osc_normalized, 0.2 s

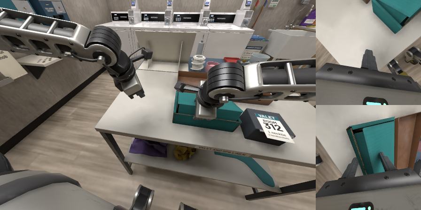R 439 -27 101, 49 7 -87, 86 12 49, 63. L 409 193 142, 43 -11 -90, -72 -65 -26, 0. Base. Camera 118 26 396, 69 23 -69, 32 -95 0

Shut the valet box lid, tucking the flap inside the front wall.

[-0.049, -0.004, -0.038, -0.048, 0.344, 0.010, -0.20, 0.047, 0.111, 0.031, 0.135, 0.178, -0.281, 0.98, 0.000, 0.000, 0.000]
